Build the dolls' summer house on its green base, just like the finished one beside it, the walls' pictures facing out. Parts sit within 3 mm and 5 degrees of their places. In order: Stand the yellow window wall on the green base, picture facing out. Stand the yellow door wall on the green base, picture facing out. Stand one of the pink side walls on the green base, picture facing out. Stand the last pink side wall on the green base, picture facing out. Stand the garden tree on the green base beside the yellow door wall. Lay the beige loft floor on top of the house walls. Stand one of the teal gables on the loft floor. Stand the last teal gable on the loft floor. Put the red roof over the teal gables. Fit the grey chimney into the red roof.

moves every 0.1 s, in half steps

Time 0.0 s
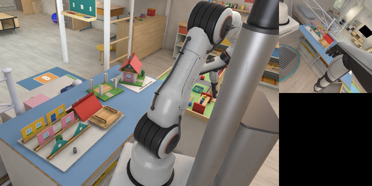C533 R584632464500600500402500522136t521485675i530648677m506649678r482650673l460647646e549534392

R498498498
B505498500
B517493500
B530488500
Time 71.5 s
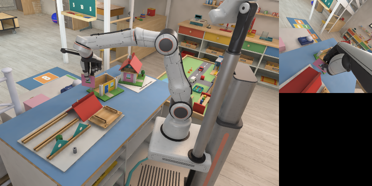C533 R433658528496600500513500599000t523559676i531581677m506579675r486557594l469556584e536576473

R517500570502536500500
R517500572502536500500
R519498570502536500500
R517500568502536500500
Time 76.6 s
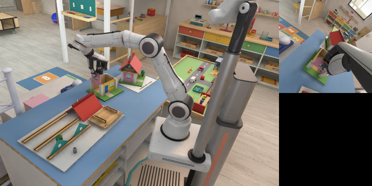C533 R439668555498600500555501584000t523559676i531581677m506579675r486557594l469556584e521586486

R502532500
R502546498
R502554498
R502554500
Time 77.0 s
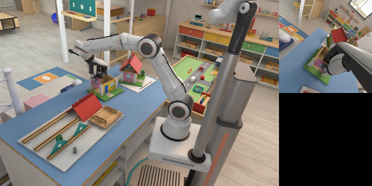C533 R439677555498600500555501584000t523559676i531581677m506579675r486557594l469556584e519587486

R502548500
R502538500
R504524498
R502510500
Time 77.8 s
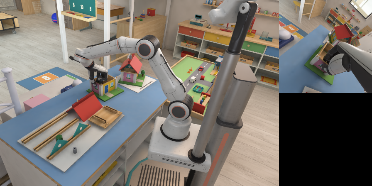C533 R439687555498600500555501584000t523559676i531581677m506579675r486557594l469556584e517589487

R502500500t500501500i500498500m500499500
Rt500500499i500501500m500501500
R502498498t500500499i500502500m500502500
Rt500500499i500503500m500503500
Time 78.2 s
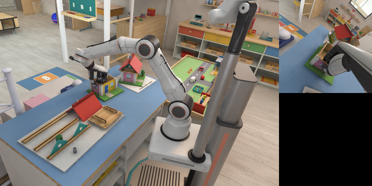C533 R439687555498600500555501584004t523556676i530583678m506581675r486557594l469556584e517589487

R502494500t500499500i500503500m500503500
R502486500t499490500i501507500m500508501
R500474498t499483500i502513500m501515502
R500454494t499480500i502517500m502519502
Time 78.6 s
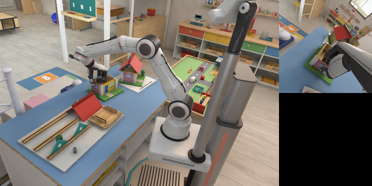C533 R439684555498600500555501584022t523547676i532591678m506590676r486557594l469556584e518588487

R498440486t499484500i502513500m502515501
R492442462500496500500i501506501m502507501
R489456436i501500500m501501500
R485474412500494498500i500498500m501498500
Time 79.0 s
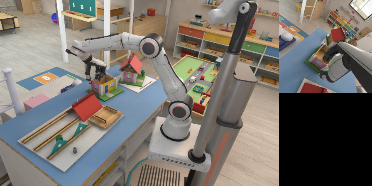C533 R436672544497600501553501585050t521532676i534603678m509604678r486557594l469556584e520585483

R481488398500492498500
R481498394498492498500
R481498392498492500500
R481498392498492500500
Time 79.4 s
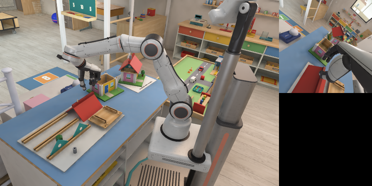C533 R432671524498600501548500587050t521531676i533602678m509603678r486557594l469556584e521583475

R481500392498492500500
R479500392498492500500
R481500394498492498500
R479500392498490498500
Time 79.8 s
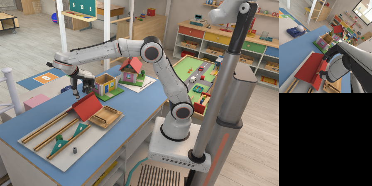C533 R427671497499600501542500591050t521531676i533602678m509603678r486557594l469556584e519584467

R479500394498492500500
R481502396498492500500
R481506394498492500500
R481510396498492500500
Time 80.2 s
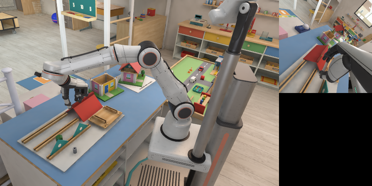C533 R423672477499600501538499593050t521531676i533602678m509603678r486557594l469556584e516587459

R481514396498492500500
R479516396498492500500
R479516396498492500500
R481518396498490500500
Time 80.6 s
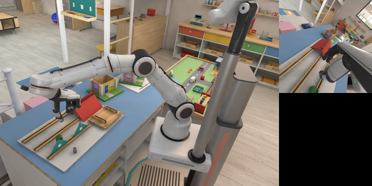C533 R417676451500600501531499595050t521531676i533602678m509603678r486557594l469556584e510594449

R481518398498490500500
R483518410496492500500
R485518424496494500500
R490516450498496502500
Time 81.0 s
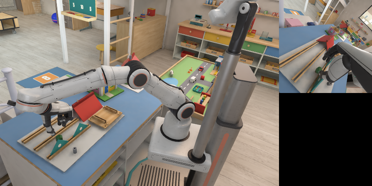C533 R414680432501600501526499596050t521531676i533602678m509602678r486557594l469556584e504603439

R494512476
R498504494
R500500500
hold
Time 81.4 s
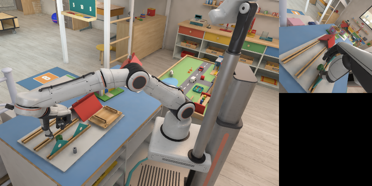C533 R413682430500600500526500597050t521531676i533602678m509602678r486557594l469556584e503605438

hold
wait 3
R502496504
hold
hold
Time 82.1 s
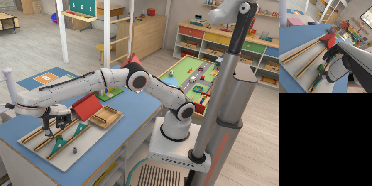C533 R413681430500600500526500597050t521531676i533602678m509602678r486557594l469556584e503605438

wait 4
R504506502
R506514502
R506528502
R506536500
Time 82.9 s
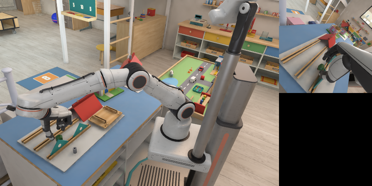C533 R413685430500600500526500597050t521531676i533602678m509602678r486557594l469556584e503605438

R506538500
R504532502
R502522502
R500510502
